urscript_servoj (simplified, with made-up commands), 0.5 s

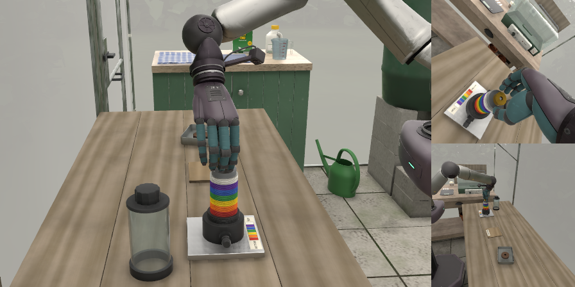R joints 23 52 58 81 -5 64 -88, 520 203 169, 1 0 -100, -37 93 0, 39, tips 15 20 124, 21 74 126, 4 73 126, -12 74 122, -28 76 110. Torso joints 737. Base. Camera 424 1017 499, 13 -93 -35, -99 -13 0
servoj([0.4005, 0.9031, 1.0109, 1.4198, -0.0944, 1.1182, -1.5363])
rq_move(152)
set_thumb([0.015, 0.020, 0.124])
set_index([0.021, 0.074, 0.126])
set_middle([0.004, 0.073, 0.126])
set_ring([-0.012, 0.074, 0.122])
set_little([-0.028, 0.076, 0.110])
set_torso([0.737])
set_base([0.000, 0.000, 0.0000])

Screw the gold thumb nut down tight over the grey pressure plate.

servoj([0.0785, 1.1203, 1.0395, 0.9880, -0.4297, 1.8713, -2.2903])
rq_move(187)
set_thumb([0.015, 0.026, 0.125])
set_index([0.021, 0.065, 0.126])
set_middle([0.004, 0.065, 0.126])
set_ring([-0.012, 0.065, 0.122])
set_little([-0.027, 0.070, 0.110])
set_base([0.000, 0.000, 0.0002])
